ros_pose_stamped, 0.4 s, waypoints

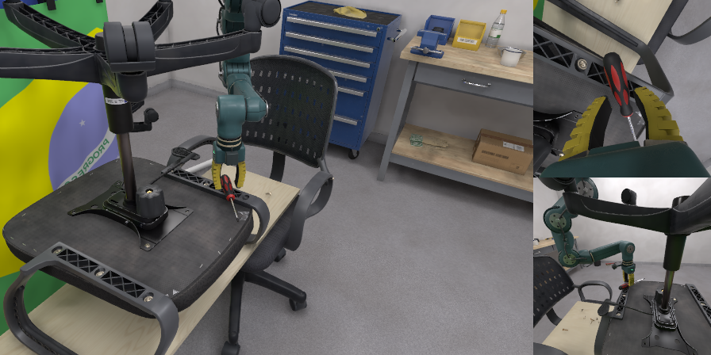R 62 -171 793, 0 0 -100, 74 67 0, 40. Base. Camera 529 -955 1425, -34 76 -55, 89 45 7
pose: {position: {x: 0.0623, y: -0.1713, z: 0.7931}, orientation: {x: -0.403, y: -0.915, z: -0.002, w: 0.000}}
gripper: {position: 0.0400}
base: {forward: 0.0000, left: 0.0000, turn_left: 0.000}

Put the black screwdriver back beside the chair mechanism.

pose: {position: {x: 0.0624, y: -0.1714, z: 0.7690}, orientation: {x: -0.403, y: -0.915, z: -0.001, w: -0.001}}
gripper: {position: 0.0389}
base: {forward: 0.0000, left: -0.0001, turn_left: 0.000}
